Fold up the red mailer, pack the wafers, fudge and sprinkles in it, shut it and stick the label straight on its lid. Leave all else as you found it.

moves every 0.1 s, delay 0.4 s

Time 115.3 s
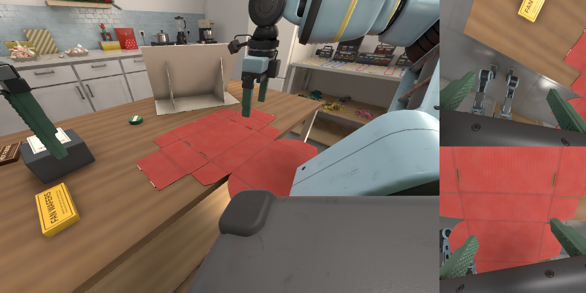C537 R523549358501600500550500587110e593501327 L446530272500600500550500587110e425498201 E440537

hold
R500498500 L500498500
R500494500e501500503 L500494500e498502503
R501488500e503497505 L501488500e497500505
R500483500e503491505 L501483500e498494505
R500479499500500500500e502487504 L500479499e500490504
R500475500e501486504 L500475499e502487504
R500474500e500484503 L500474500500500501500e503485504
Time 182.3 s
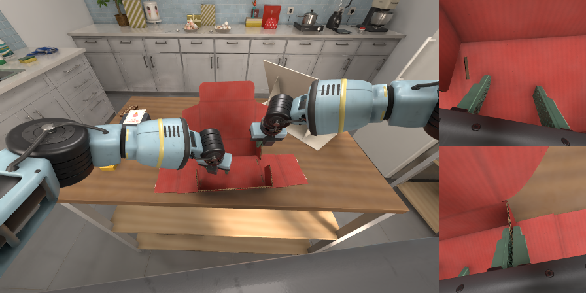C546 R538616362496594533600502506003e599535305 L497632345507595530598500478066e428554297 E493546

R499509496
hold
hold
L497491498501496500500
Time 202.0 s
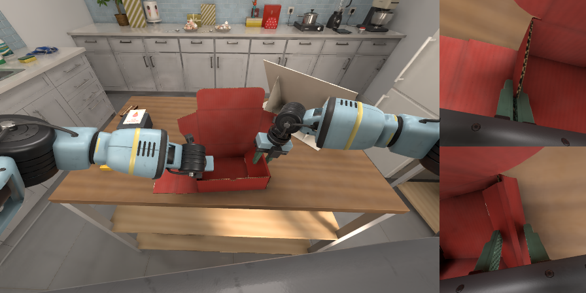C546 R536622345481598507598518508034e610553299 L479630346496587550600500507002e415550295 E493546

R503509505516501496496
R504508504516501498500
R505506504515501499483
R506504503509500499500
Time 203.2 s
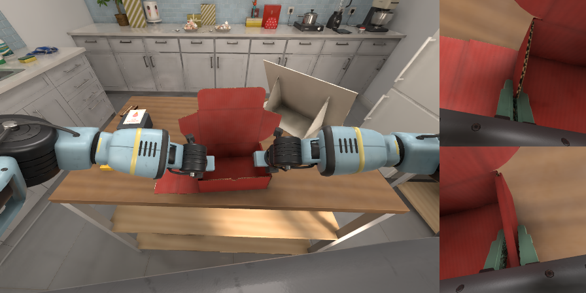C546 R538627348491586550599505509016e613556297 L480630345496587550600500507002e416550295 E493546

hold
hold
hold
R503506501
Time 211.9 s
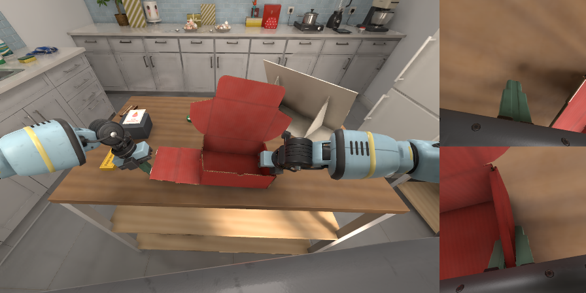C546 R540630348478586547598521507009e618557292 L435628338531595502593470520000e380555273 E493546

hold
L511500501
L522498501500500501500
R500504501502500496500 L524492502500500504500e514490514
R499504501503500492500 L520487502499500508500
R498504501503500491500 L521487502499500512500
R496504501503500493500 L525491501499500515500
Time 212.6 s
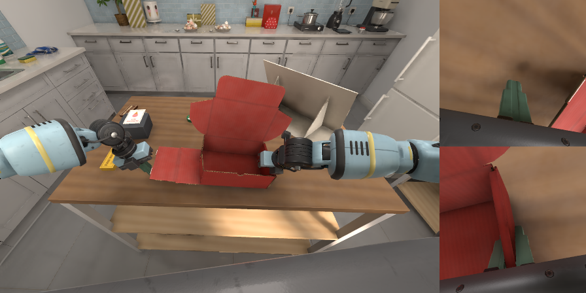C546 R540630348479586547598521507009e619557292 L437628338531595502593470520000e381555274 E493546

R497505500503500493500 L526491502499500516500
R497505500503500494500 L526490502499500515510
R497505500502499496500 L525484502499500509507
L526478502500500503518
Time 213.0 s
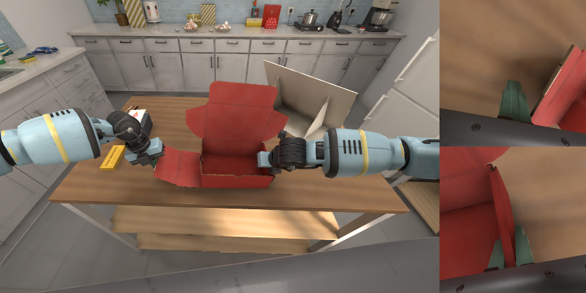C546 R540630348488587548599510507009e615557295 L446623338520598501596480521000e388549280 E493546

L525475503
L522477502500500501539
L519483502
R498504500502500501500 L515490502500500500535
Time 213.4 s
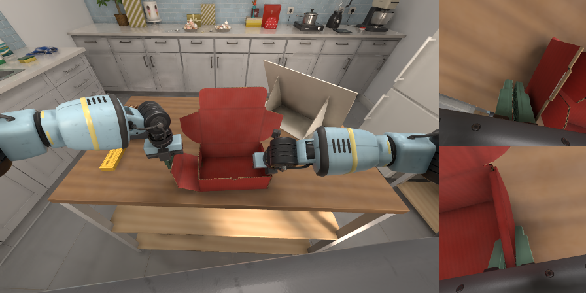C546 R540630348497588548600500507009e610557298 L457618339501600500598499521004e401544289 E493546

L512497502500501498500
L510502502500504496524
L508507501501508492500
L506510501502510488507
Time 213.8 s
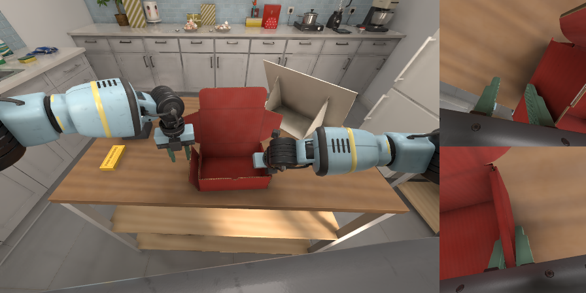C546 R539630348497588548600499507009e610557298 L466608340499600500598501521043e408539292 E493546

L505513500502508482500
L507513499502504477500
L508512499501501476500e473525486
Re498501502 L509510500501501478488
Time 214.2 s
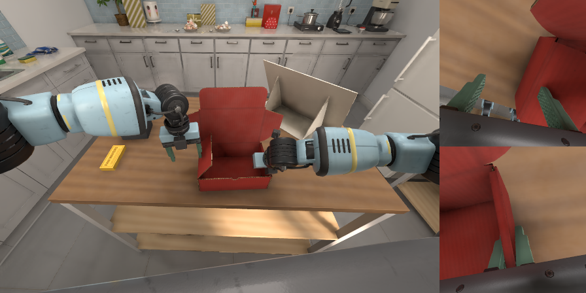C546 R539630348497588548600500507009e611557298 L471609340506600501599494515081e408541292 E493546

L510507500501500484500
L510505499501500490480
L510504499500500493500
L509505499499500495492
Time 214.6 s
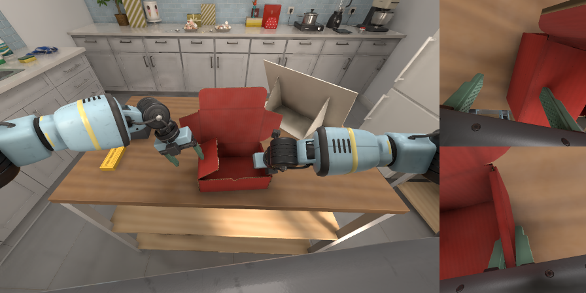C546 R540630348497588548600500508009e611557298 L473613340536593503593464507087e398550287 E493546

L511503500500501495500
L510503500500501495493
L510502500500500495500
L508503499500500496500
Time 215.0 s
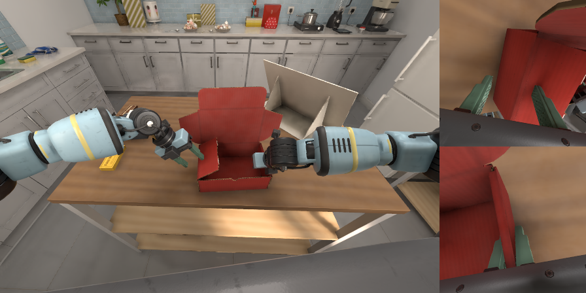C546 R539630348497587548600500507009e611556298 L477614341553585505585447507061e394557284 E493546

L506502499
hold
L502502500500500500500
hold
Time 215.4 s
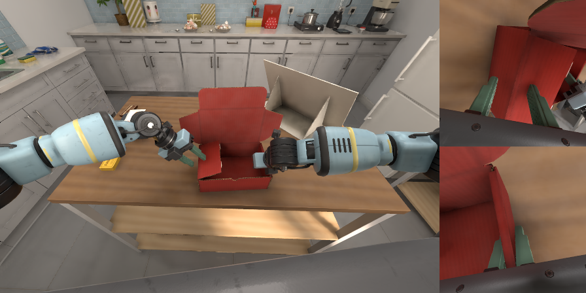C546 R540630348497588548600500507009e611556298 L480614341560580505580440506046e394560284 E493546

hold
L503506501499501508493
L505509502498501516490
L503511502498500520500
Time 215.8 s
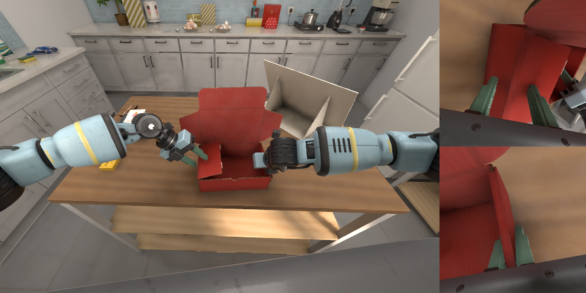C546 R539630348497588548600500507009e611556298 L482614341561579505579438506046e394561284 E493546

L501511501499500521497
L500512501501499520500
L500513501503499519497
L499513502506499518500e524484509
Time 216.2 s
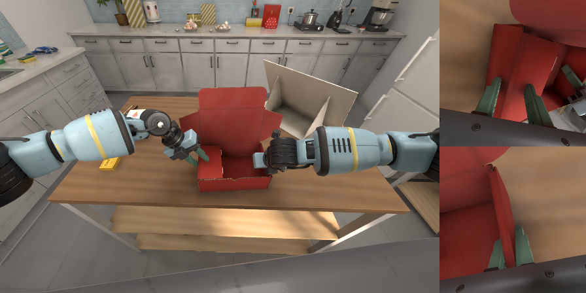C546 R539630348497587548600500507009e610556298 L483615341550587503586450506037e399558287 E493546

L500515503509498517500
L499514504512498514500
L499514504514498511500
L499513505516498510500
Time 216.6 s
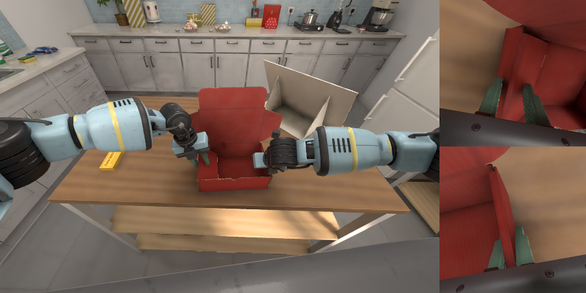C546 R539630348497587548600500507009e611556298 L483619342523597506597477506032e409550293 E493546

L499510505518499508500
L497509505519499505500
L496508505517499502490
L495505503511500502482
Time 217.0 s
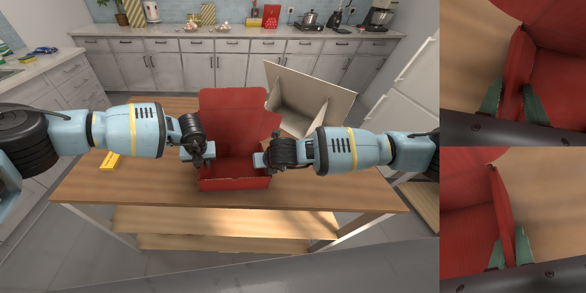C546 R539630348497587548600500507009e610556298 L483624343503597525600495506031e417545295 E493546

L493502501504500501480
L492503501501500499500
L492503501500501497500
L495504500499500501500
